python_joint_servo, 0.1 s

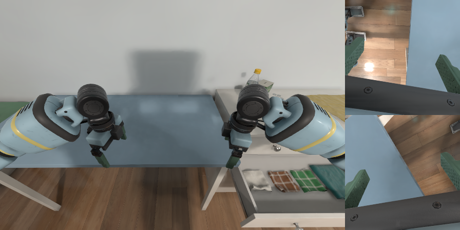R joints 92 42 -62 111 79 -107 -11, 467 -202 943, 0 1 -100, -96 27 1, 110. L joints 93 42 -63 110 79 -107 -38, 473 206 941, -1 0 -100, 98 -19 -1, 110. Torso joints 421. Base. Head 0 40. Camera 191 -1 1338, 77 0 -64, 0 -100 0
right.servo_j([1.613, 0.730, -1.076, 1.942, 1.378, -1.867, -0.192])
right.gripper.move(0.110)
left.servo_j([1.630, 0.734, -1.101, 1.918, 1.376, -1.861, -0.670])
left.gripper.move(0.110)
torso.move(0.421)
base.move(0.000, 0.000, 0.000)
head.move(0.001, 0.698)

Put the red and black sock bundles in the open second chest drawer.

right.servo_j([1.614, 0.730, -1.076, 1.940, 1.378, -1.867, -0.193])
left.servo_j([1.630, 0.734, -1.102, 1.916, 1.376, -1.861, -0.671])
base.move(0.006, 0.018, 0.000)
